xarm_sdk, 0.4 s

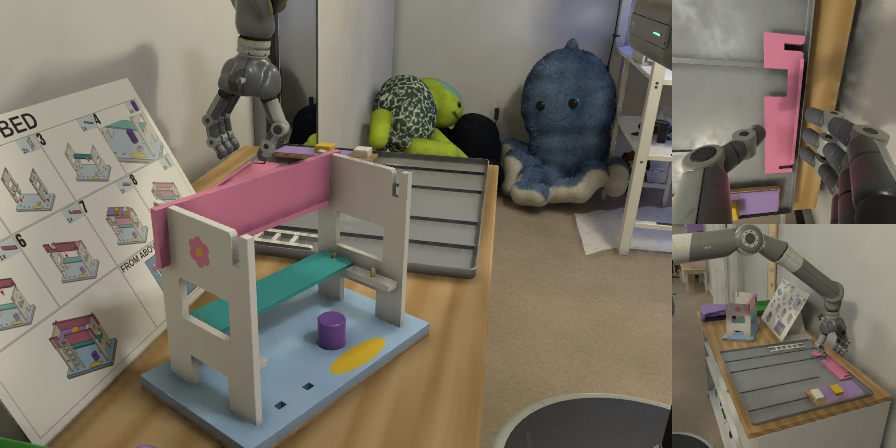R 799 -160 81, 12 2 -99, 99 -7 12, 48, tips 0 -37 176, 30 35 178, 0 35 178, -30 35 178. Base. Camera 415 999 429, 16 -91 -39, -98 -18 1
arm.set_servo_cartesian([799.5, -159.8, 81.4, 173.1, -1.7, 86.1])
arm.set_gripper_position(270)
arm.move_thumb(0.0, -36.7, 175.7)
arm.move_index(30.3, 35.4, 177.7)
arm.move_middle(0.0, 35.0, 177.7)
arm.move_ring(-30.3, 34.7, 178.0)
base.move(0.0, 0.0, 0.0)

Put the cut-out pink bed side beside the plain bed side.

arm.set_servo_cartesian([799.4, -158.8, 79.7, 173.0, -1.7, 86.2])
arm.set_gripper_position(269)
arm.move_thumb(0.0, -36.8, 175.7)
arm.move_index(30.3, 35.0, 177.6)
arm.move_middle(0.0, 34.2, 177.6)
arm.move_ring(-30.3, 35.5, 178.0)
